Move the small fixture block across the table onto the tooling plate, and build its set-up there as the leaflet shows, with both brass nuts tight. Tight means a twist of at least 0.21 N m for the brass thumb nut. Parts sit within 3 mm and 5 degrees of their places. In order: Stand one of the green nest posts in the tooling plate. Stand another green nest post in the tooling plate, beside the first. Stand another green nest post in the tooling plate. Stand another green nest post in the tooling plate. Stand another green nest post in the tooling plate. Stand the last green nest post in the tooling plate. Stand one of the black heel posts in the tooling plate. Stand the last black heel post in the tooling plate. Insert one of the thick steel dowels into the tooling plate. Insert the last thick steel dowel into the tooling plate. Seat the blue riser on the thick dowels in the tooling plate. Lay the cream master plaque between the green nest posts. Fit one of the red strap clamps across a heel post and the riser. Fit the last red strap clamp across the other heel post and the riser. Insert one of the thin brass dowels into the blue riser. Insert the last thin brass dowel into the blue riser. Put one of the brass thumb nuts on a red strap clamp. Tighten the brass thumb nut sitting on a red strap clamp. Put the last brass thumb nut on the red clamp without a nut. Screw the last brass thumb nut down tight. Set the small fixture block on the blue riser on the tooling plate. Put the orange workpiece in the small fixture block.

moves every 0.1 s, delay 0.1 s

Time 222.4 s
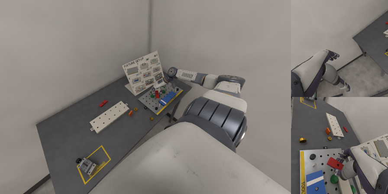C551 R524654391499600499400499499023t515528624i524566625m506566625r490543555l478542551e593578333 L358560192500600500571500430096t515512623i521394624m504394625r487393622l472396602e406573130 E455550

R540499524501520499500
R542499523500521500500
R543499522500521500500e509497491
R544500521500520500500e508497492
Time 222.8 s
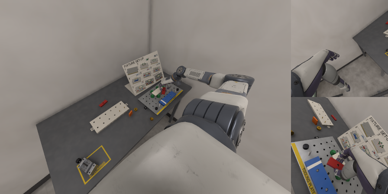C551 R539653401499600500404499527023t515528624i524566625m506566625r490543556l478542551e597575330 L358560192500600500571500430096t515512623i521394624m504394625r487393622l472396602e406573130 E455550

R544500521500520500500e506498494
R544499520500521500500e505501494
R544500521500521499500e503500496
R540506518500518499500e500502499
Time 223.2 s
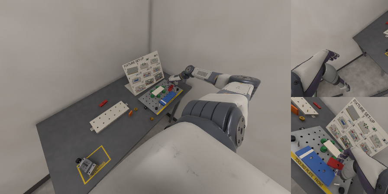C551 R557653409499600500415499553023t515528624i524566625m506566625r490543555l478542551e599575327 L358560192500600500571500430096t515512623i521394624m504394625r487393622l472396602e406573130 E455550

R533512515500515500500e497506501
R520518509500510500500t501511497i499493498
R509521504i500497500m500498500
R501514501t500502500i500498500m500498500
